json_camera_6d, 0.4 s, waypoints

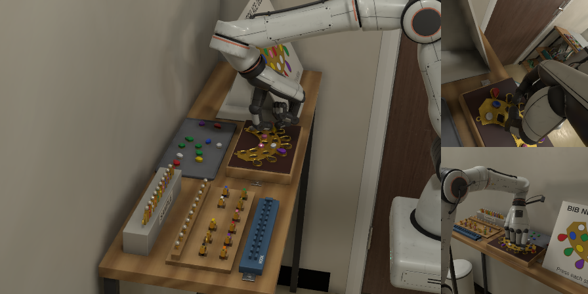R 132 -40 1808, -3 88 47, 93 -15 35, 0, tips 25 52 154, 27 79 157, 9 63 94, -14 59 84, -31 58 77. Base. Camera 1685, 4 -89 -46
{"arm": {"position": [0.132, -0.040, 1.808], "rotation": [-0.375, -0.444, 0.814, 0.927, -0.147, 0.346], "gripper": 0.000, "thumb": [0.025, 0.052, 0.154], "index": [0.027, 0.079, 0.157], "middle": [0.009, 0.063, 0.094], "ring": [-0.014, 0.059, 0.084], "little": [-0.031, 0.058, 0.077]}, "base": [0.000, 0.000, 0.000]}

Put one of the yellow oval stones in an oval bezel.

{"arm": {"position": [0.130, -0.036, 1.810], "rotation": [-0.376, -0.444, 0.814, 0.926, -0.150, 0.346], "gripper": 0.000, "thumb": [0.024, 0.054, 0.153], "index": [0.026, 0.077, 0.156], "middle": [0.009, 0.063, 0.097], "ring": [-0.014, 0.059, 0.085], "little": [-0.030, 0.058, 0.077]}, "base": [0.000, 0.000, 0.000]}
